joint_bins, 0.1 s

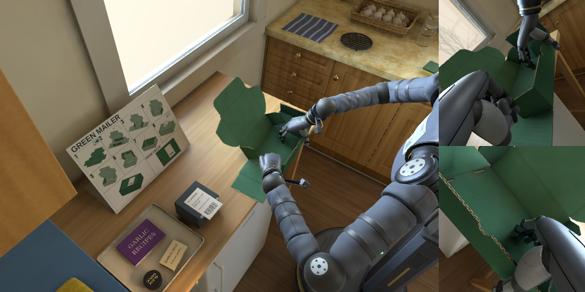R joints 41 28 -63 107 28 -78 44, 488 -53 913, -11 -4 -99, 93 35 -11, 86, tips 15 -4 124, 21 97 125, 4 96 125, -13 98 122, -27 94 107. L joints 35 64 -58 110 98 -26 -42, 478 169 967, 19 -32 -93, -47 80 -37, 0, tips 21 -44 80, 17 -48 125, 6 -44 74, -10 -40 66, -23 -39 59. Torso joints 797. Base. Camera 210 882 1957, 38 -53 -76, -81 -58 0

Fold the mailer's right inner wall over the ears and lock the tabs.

128 128 128 128 128 128 128 230 128 128 128 128 128 128 127 129 129 128 128 128 128 128 128 130 121 128 120 131 124 124 0 128 128 128 128 128 128 128 128 128 128 128 128 128 128 128 128 128 128 128
